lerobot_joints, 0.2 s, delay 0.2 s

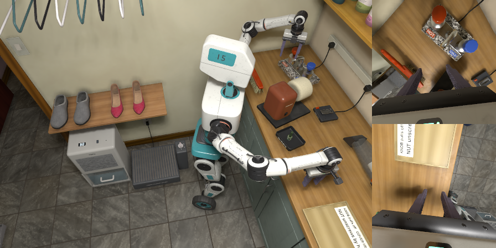R joints 128 45 -124 76 -64 92 -89, 520 -346 108, 0 0 -100, -92 -38 0, 47. L joints 156 63 -129 83 -66 115 -84, 389 456 227, 0 0 -100, 99 -16 0, 80. Torso joints 392. Base. Camera 104 -977 1310, -17 57 -80, 97 23 -5
{"right_j1.pos": 128.5, "right_j2.pos": 45.1, "right_j3.pos": -124.2, "right_j4.pos": 76.2, "right_j5.pos": -63.5, "right_j6.pos": 91.7, "right_j7.pos": -89.1, "right_grip.pos": 37, "left_j1.pos": 155.7, "left_j2.pos": 62.6, "left_j3.pos": -128.7, "left_j4.pos": 82.6, "left_j5.pos": -66.2, "left_j6.pos": 115.3, "left_j7.pos": -83.5, "left_grip.pos": 62, "t1.pos": 392.2, "forward.pos": 0.0, "left.pos": 0.0, "turn_left.pos": 0.0}

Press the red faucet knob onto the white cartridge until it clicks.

{"done": true}
